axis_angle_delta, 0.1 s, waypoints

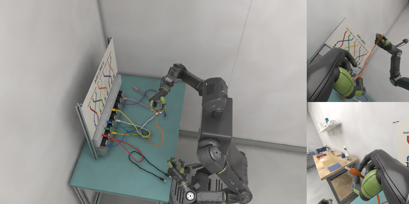R 342 39 461, -23 84 -50, 82 44 36, 2, tips 20 34 106, 18 58 108, 7 44 63, -10 43 56, -22 42 51. L 209 181 249, 8 -99 9, -87 -11 -49, 17, tips 17 -25 106, 17 -69 108, 6 -44 75, -10 -40 66, -21 -39 59. Base. Camera 174 1014 1746, 12 -63 -77, -98 -17 -2

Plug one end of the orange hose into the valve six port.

right position: 1.8 -0.4 6.1; rotation: 0.84 0.39 -0.37 12.8; gripper: 0.0; thumb: 0.1 1.1 -0.5; index: 0.3 -1.2 -0.8; middle: 0.0 0.0 0.0; ring: 0.0 0.0 0.0; little: 0.0 0.0 0.0
left position: 0.0 0.0 0.0; rotation: -1.00 -0.01 0.00 0.3; gripper: 1.7; thumb: 0.0 0.0 0.0; index: 0.0 0.0 0.0; middle: 0.0 0.0 0.0; little: 0.0 0.0 -0.1
base: 0.0 0.0 0.0
